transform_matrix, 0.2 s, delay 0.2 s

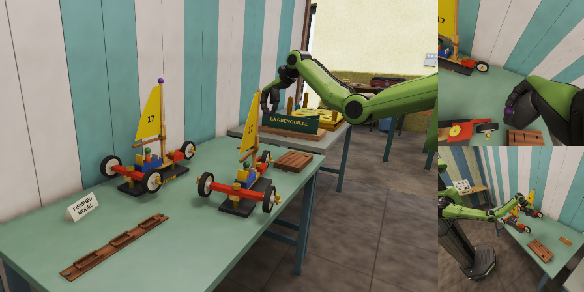R 731 -117 283, -3 5 -100, 100 2 -3, 15, tips 15 31 124, 23 61 125, 7 61 125, -10 42 58. Base. Camera -86 681 493, 78 -54 -31, -56 -83 3
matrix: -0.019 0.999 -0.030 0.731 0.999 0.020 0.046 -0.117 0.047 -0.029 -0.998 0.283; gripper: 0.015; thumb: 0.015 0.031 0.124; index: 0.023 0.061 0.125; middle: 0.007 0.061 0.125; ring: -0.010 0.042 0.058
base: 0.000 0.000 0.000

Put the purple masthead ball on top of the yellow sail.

matrix: -0.094 0.995 -0.026 0.723 0.995 0.094 0.040 -0.086 0.043 -0.022 -0.999 0.320; gripper: 0.000; thumb: 0.016 0.037 0.123; index: 0.024 0.059 0.124; middle: 0.007 0.059 0.124; ring: -0.010 0.042 0.060
